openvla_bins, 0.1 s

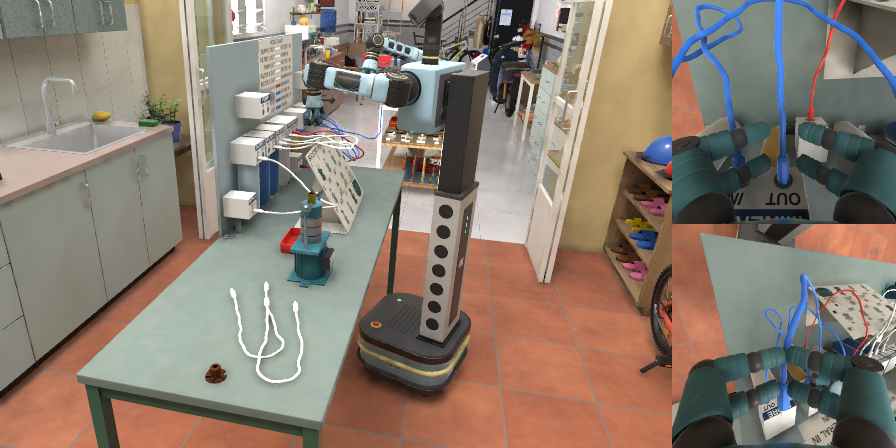R 132 -590 2246, -18 98 -2, -17 -5 -98, 0, tips 19 -6 107, 19 8 109, -19 10 107, -19 -11 107. L -88 -414 2158, 1 92 39, -23 38 -89, 23, tips 19 19 109, 19 -19 109, -19 -20 109, -19 20 109. Base. Camera 722, 3 -92 -40

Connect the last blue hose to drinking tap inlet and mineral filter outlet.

127 128 128 128 128 128 0 128 128 128 128 128 128 128 128 128 128 128 128 139 126 125 128 128 129 52 128 128 128 128 128 128 128 128 128 128 128 128 128 128 128
